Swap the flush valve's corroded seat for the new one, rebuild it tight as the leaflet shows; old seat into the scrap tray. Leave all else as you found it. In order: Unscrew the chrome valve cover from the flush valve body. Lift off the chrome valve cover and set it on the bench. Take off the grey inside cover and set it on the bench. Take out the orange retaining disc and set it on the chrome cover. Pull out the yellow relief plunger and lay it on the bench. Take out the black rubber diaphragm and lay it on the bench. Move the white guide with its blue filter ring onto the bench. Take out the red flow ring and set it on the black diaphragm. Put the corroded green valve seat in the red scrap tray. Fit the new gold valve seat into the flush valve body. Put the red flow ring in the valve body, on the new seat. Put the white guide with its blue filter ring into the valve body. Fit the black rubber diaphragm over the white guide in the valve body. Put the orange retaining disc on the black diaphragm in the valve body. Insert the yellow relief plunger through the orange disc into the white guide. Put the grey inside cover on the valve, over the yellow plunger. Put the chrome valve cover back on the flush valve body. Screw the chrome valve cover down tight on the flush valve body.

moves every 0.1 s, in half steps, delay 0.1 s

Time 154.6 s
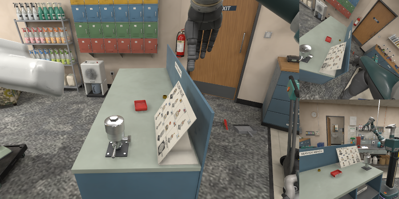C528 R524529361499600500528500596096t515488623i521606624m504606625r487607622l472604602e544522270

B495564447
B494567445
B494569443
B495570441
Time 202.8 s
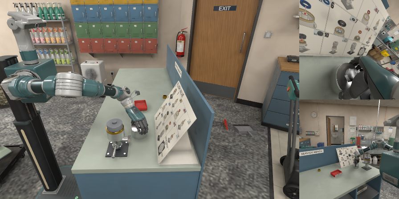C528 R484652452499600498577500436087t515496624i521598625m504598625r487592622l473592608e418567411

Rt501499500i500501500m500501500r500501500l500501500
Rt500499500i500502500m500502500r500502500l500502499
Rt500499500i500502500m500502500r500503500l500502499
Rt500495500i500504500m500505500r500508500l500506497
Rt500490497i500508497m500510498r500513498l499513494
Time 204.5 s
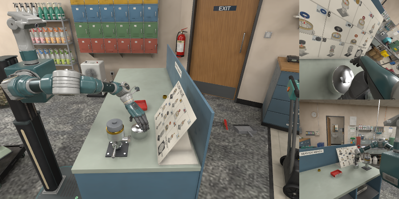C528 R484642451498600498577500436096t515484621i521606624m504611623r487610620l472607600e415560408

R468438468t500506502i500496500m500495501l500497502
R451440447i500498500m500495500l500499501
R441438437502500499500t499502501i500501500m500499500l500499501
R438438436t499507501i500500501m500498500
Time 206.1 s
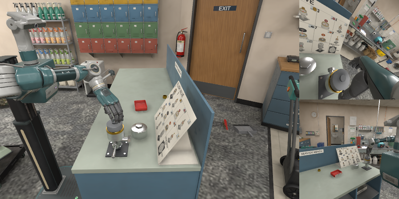C528 R456610422500600500576500435091t515494624i521600625m504599625r487601621l473598605e383549376

R499528503
R499532503
R499534503
R497530502
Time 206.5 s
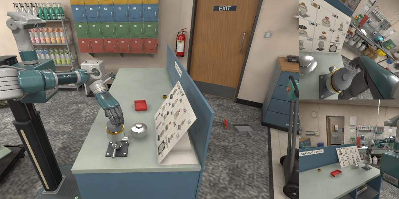C528 R456617422500600499576500435091t515494624i521600625m504599625r487601621l473598605e385552376

R497528502e504526491
R499522503502500499500e504528491
R499512503
hold
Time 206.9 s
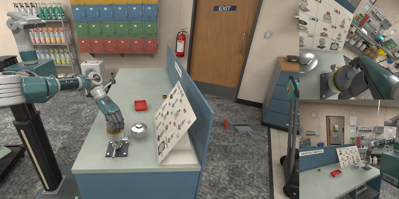C528 R456623422500600500576500435091t515494624i521600625m504599625r487601621l473598605e386556375

hold
Rt500503500i500496500m500497500r500497500l499507497
Rt500505500i500494500m500495500r500494500l499505498
Rt500505500i500494500m500495500
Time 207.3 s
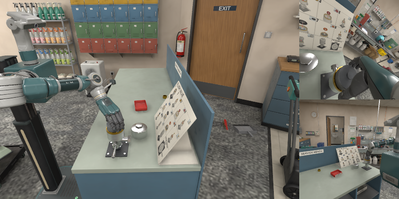C528 R456623422500600500576500435087t515495624i521597625m504598625r487599621l472602604e386556375

Rt500505500i500494500m500495500r500494500l500498501
Rt500505500i500494500m500495500r500494500l501497502
Rt500505500i500494500m500495500r500494500
Rt500504500i500499500m500495500r500494500l500499500
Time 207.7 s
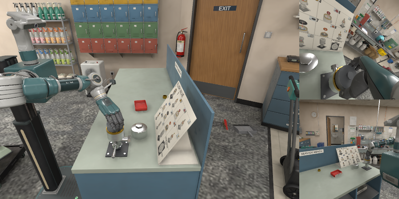C528 R456623422500600500576500435074t515502624i521590625m504591625r487591621l472601604e386556375

Rt500499500m500495500r500494500l500497502
Rt500501500i500498500m499500500r500495500l500495502
Rt500506501i500495501m500499500l500491503
Rt500513501i500493501m500498500l500489503
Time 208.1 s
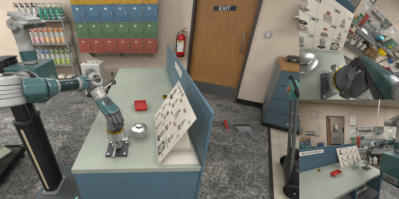C528 R456623422500600500576500435072t515502624i521589625m504589625r487584621l473595607e386556375

Rt500516500i500491500m501496500
hold
R498500501
hold
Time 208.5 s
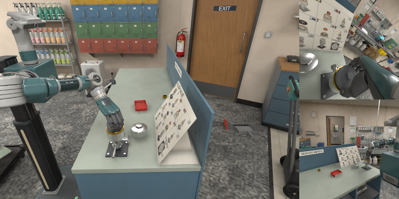C528 R456623422500600500576500435070t515504625i521589625m504589625r487584621l472585610e386556375

hold
R498490501
R498480501
R497468502
R496460505
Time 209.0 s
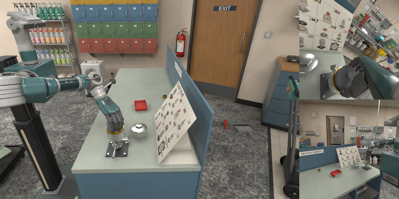C528 R456620421500600500576500435070t515505625i521589625m504589625r487584621l472585610e385555375

R492452507
R487450510
R468464525
R448484542t502514500m500495499e500484507
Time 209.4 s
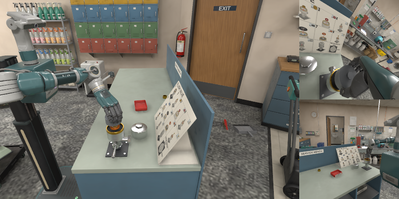C528 R454610423500600500576500435070t515505625i521589625m504589625r487584621l472585610e383552375

R430498559e505480513
R420508565e511478519
R421528564
R429552557
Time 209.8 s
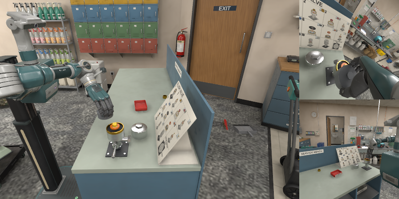C528 R440611435501600500576500435070t516504625i521589625m504589625r487584621l472585610e386547379

R446578543
R462594531
R474602522503498501500e546542524
R479602519e544546525
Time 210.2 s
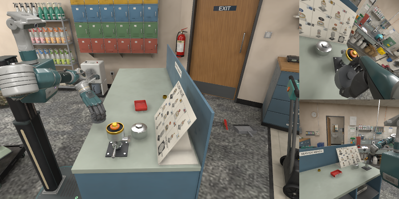C528 R430629444500600500576500435070t516504625i521589625m504589625r487584621l472585610e397553385

R483594514e542550524
R485582513e536550523
R489556509e522544510
R492534507t499514500m500496500e511538503
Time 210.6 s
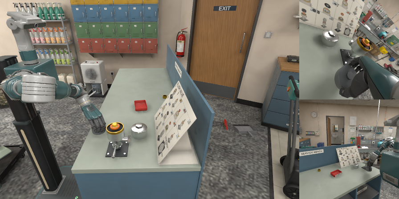C528 R427648446500600500577500436070t516504625i521589625m504589625r487584621l472585610e405564390

R496514505
R497504502
hold
hold
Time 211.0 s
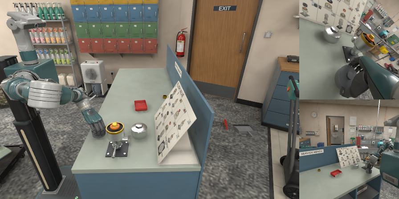C528 R426651447500600500577500436070t515505625i521589625m504589625r487584621l472585610e406566390

R499504503
R499512503
R499518503
R498518504e501526495
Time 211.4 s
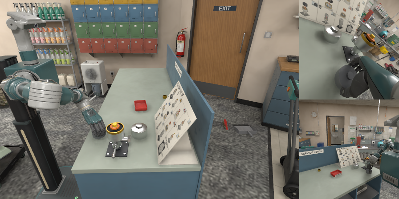C528 R426653447500600500577500436070t515505625i521589625m504589625r487584621l472585610e406568391

R498516504e499530491
R498514501t501510500i499493500m500497500e497528490
R498508501t500503500i500498500m500499500e497516495
R498502501502500499500t500499500i500501500m500501500r500501500l500501500
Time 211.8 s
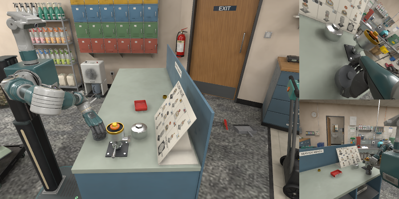C528 R426657447500600500577500436070t515504625i521589625m504589625r487584621l472585610e407573390

Rt500499500i500501500r500502500l500502500
Rt500499500i500502500m500502500r500503500l500503500
Rt500498500i500502500m500503500r500503500
Rt500494500i500507500m500506500r500507500l500505499
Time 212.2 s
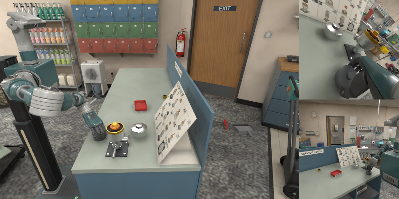C528 R426657447500600501577500436074t515502625i521591625m504591625r487586621l472588609e406573389

Rt500492500i500508500m500508500r500512500l500510496
Rr500511500l500508497
Rr500508500l500507497
R498494504l500504498
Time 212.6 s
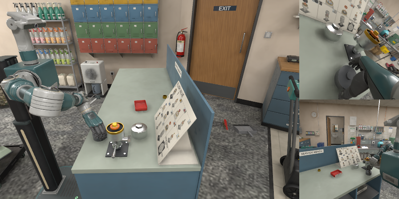C528 R426657447500600501577500436090t515494625i521600625m504599625r487598622l472597606e406573389

R498484504
R498468501
R498450501
R498442501e484462493
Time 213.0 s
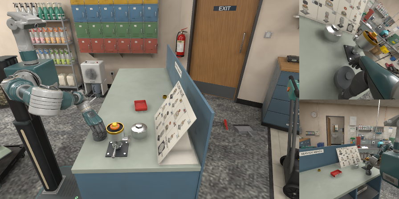C528 R426652447500600501577500436091t515494625i521600625m504599625r487600622l472599605e404570388

R498452501e486468496
R498470501
R498486501498500501500
hold
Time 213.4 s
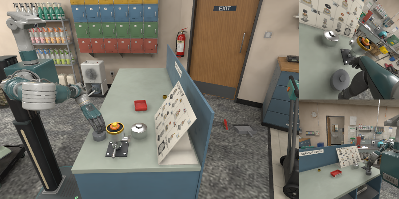C528 R426643447500600501577500436091t515494625i521600625m504599625r487600622l472599605e403565387

hold
hold
hold
Rt500499500i498502500m500489499r500495500l500501500
Rt500497499i496504499m500467489r500474497l501487504
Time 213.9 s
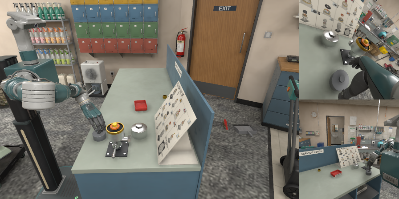C528 R426643447500600500577500436091t515494625i521600625m504599625r487600622l472599605e403565387

Rt500495499i495505499m501451467r502445474l505456498
Rt500495499i496504499m502459455r502450454l507442474
Rm502480463r503471454l505458453
Rr501493474l502486461
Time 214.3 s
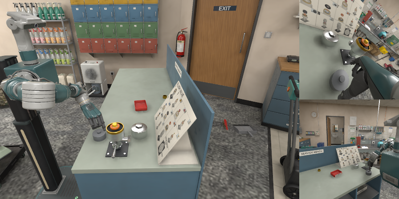C528 R426643447500600500577500436073t515488623i516606624m505546586r489543586l478543592e403565387

Rl500501481
hold
R499496503t500509501i499496501r500501496l501500497
R500484500t500514502i499490502
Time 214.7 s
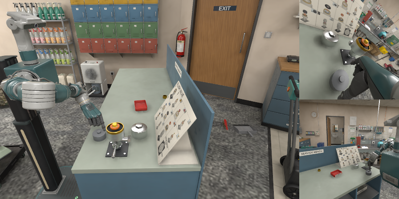C528 R426643447500600500577500436072t515488623i515605624m506544575r490540570l478539562e403565387

R504464495t500515501i500488501
R509438492t500512500i500492500l500500499
R515418489t500510500i500495499
R521404484497500499500t500505500i500493499e457452477
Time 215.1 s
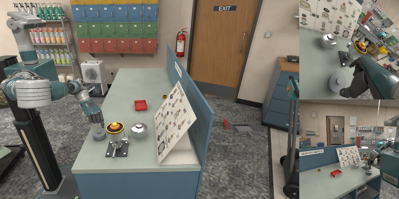C528 R428633445500600501577500436046t515506625i515591626m506544575r490540567l479539560e397559383

R530402476t500505500i500491500
R543410466i501500500m500500499
R557432455t501514499i501492500m500500497r500500498l500500498
R572464445t500501500i500497500m500500499r501500500l501500500
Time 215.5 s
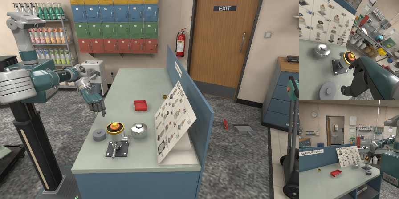C528 R436614439500600500577500436037t515512625i515585626m506544574r490541566l479539560e388553377

R578492439t500507499i500490499r500500499l501500500
R573510442t500495500i500501499m500500501r500500501l500500501e487516485
R560516452t500496500i500502500
R539514468
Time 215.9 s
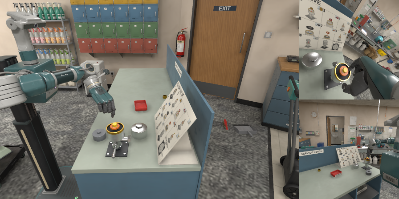C528 R452612425499600501577501436030t515517624i515578625m506544574r490540566l479539559e385556374

R521512484
R507506496
hold
hold
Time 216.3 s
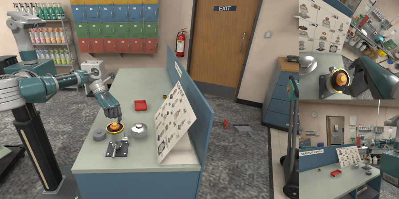C528 R457614421500600500577500436034t515513624i515581626m506544574r490540566l478539560e385558373

hold
hold
R498506504
R498514504
R497522502
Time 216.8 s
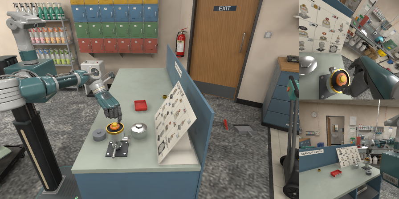C528 R456615422500600500577500436034t515513624i515581626m506544574r490540566l478539560e385558373

R498526501
R498528501500502500500
R497528502
R498522504
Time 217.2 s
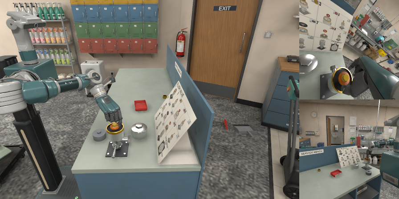C528 R456621421500600500576500435034t515513624i515581626m506544574r490540566l478539560e386561373

R498516504
R497510502
hold
hold
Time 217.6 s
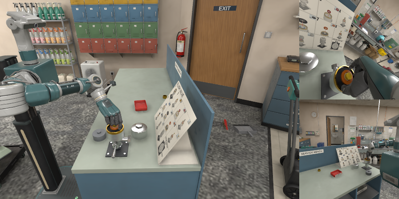C528 R456625421500600500576500435034t515513624i515581626m506544574r490540566l478539560e387562373

R499498503t500503500i500497500
Rt500506500i500495500
hold
Rt500504500i500495500
Rt500504500i500494500
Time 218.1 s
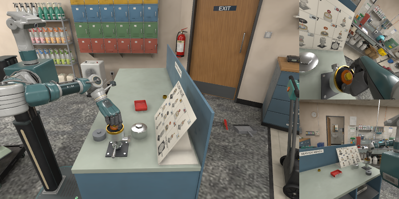C528 R456625422500600500576500435028t515518624i515577626m506544574r490540566l478539560e387562373

Rt500501500i500497500
Rt500506499i500494499m500500499r500500498l501500499
Rt501509498i501492498m500500497r500500497l501500497
Rt500508499
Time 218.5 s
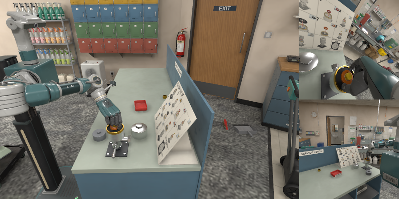C528 R456625421500600500576500435026t515518624i515575626m506544573r490540565l479539559e387562373

Rt500510499i501490499m500500497r500500497l501500497
Rm500500497r500500497
Rm500500497r500500497l501500498
Rm500500497r500500497l500500498
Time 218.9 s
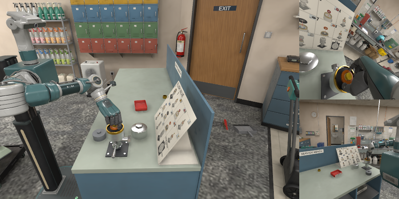C528 R456625421500600500576500435025t515519624i515574626m506544569r490540562l479539555e387562373

hold
R497490502m500500497r500501497l500500498
R497480502
R497466502m500500497r500501498l500501498
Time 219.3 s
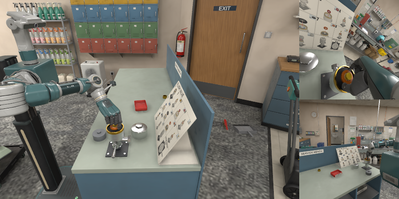C528 R456623421500600500576500435025t515519625i515574626m507544566r490541558l479539553e386561373

R500456504e495480503
R510456513
R520466527m500501499r499501499l500501499
R536486546
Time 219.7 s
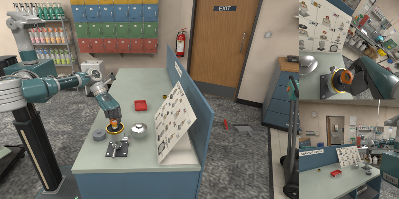C528 R458615423500600500576500435025t515519625i515574626m507544563r490541557l479540552e388557376

R551506561
R558526568r500502499l500501500
R559544570e566510566
R554558566e561516566
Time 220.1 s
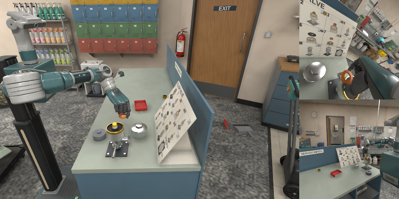C528 R470618436500600500576500435026t515519625i515574626m506545563r490543556l478542551e402557389

R550562563e555526563
R544558556e546530556
R538552545e537530548
R525536532502500499500e524522534
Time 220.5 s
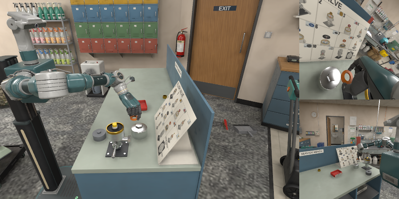C528 R481631448500600500576500435026t515519625i515574626m506545563r490543556l478542551e413562402

R514522520
R506508510
hold
hold
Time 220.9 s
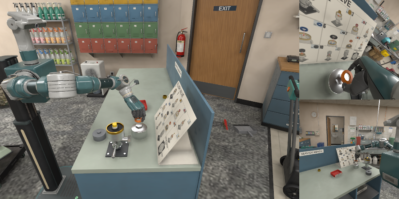C528 R484635452500600500576500435026t515519625i515574626m506545563r490543556l478542551e414564405

hold
R497506502
R497512502
R497518502499500498500
R497520502
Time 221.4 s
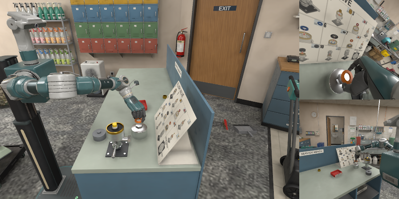C528 R484637452500600500576500435026t515519625i515574626m506545563r490543556l478542551e415565405

R497522502
R498522504
R498520504
R498516504t500507499i501493499
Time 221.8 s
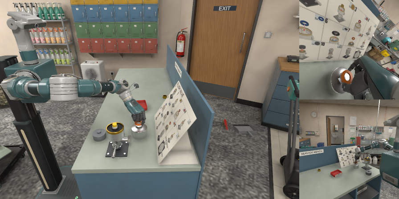C528 R484642452501600500576500435026t515519625i515574626m506545563r490543556l478542551e416568405

R498508501t500502500i500498500
R498502501498498501500t500499500i500501500
Rt500499500i500501500
Rt500498500i500502500
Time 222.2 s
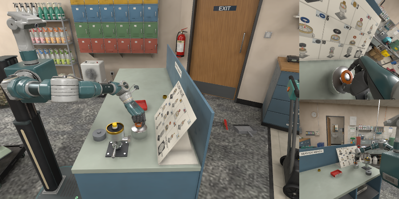C528 R484644452500600499577499436028t515518625i515576626m506545563r490543556l478542551e416569406

Rt500498500i500502500
Rt500495500i500506500m500499502r500499501l500499501
Rm500499505r500499502l500500503
Ri500503500m500498507r500499505l500499504
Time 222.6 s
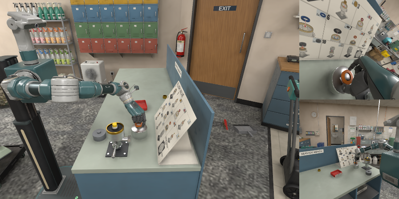C528 R484644452500600499577500436033t515514625i515580626m506544564r490543556l478541551e416569406

R498496501t500499500m500499507r500497505l501497504
R498486501m500500506r500498506l501498505
R497472502t500504500i500498500m500501504r500499506l501499505
R492458498498500501500t500510500i500492500e494474497
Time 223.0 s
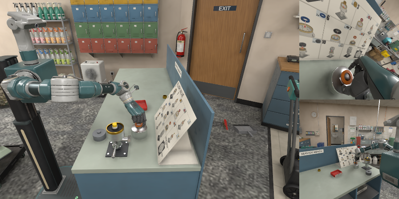C528 R484642452500600499577500436035t515512625i515581626m506543573r490540563l478539557e415568405

R487448489493498504500t500501500i500498500r500500502
R478450478485496511500t501509498i501490498m500500499r500500499l500500499
R468458468479494516500t500501499i500495499m500500501r500499500l501500500
R459458457474492519500t500504500i500495500r500500501
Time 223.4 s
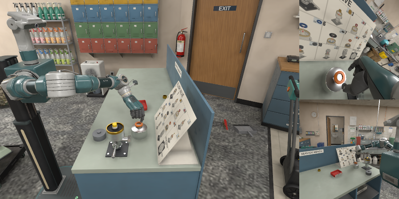C528 R480632448495600492578499438023t516521624i516573625m507544573r490540565l479539559e413561403

R453456451471492521500t499499501i499501501r500500501
R450456450469492522500t500511499i501489498m500500498r500501498l500500499
R451456452468490521500t500501500i500499500m499500500r500500499l499500500e482464492
R451460452468490521500t500506499i500494499m499500500e482466492
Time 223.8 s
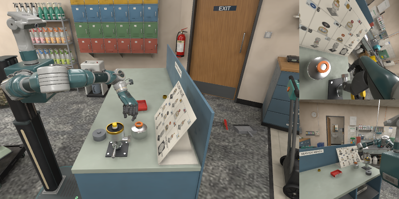C528 R470623436481594472582500443014t515526624i516566625m507544573r490540565l479539559e409553400

R451466452470492520500t500497501i499505501m500500501r500500501e482474489
R456478456473494518500l501500500e484480488
R463488464477494513500
R474494476484496509500i500501500
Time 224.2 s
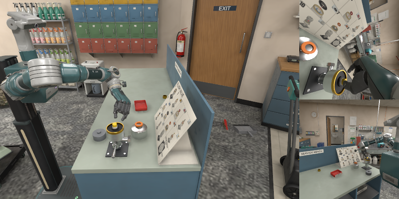C528 R460616425471583452586500448018t515524625i515570625m506544574r490540566l479539560e405549398

R483496487491498505500
R491500496
R496500500498500501500
hold
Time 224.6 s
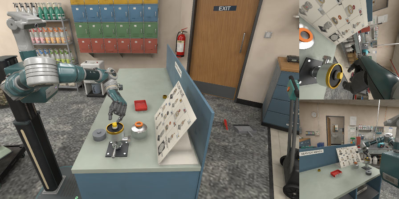C528 R457616422469579447586500450018t515524625i515570625m506544574r490540566l479539560e404548397

hold
R498506504
R498514504
R499522505
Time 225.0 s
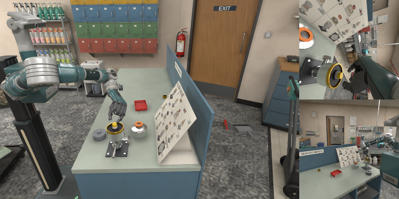C528 R457617422469579447586500450018t515524625i515570625m506544574r490540566l479539560e405549398

R500524504
R500522504
R498518504
R498510504
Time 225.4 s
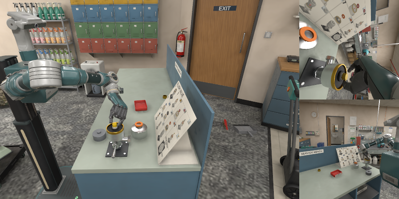C528 R457622423469579447586500450018t515524625i515570625m506544574r490540566l479539560e407552398

hold
hold
Rt500504500i500497500
Rt500507500i500495500
Ri500495500
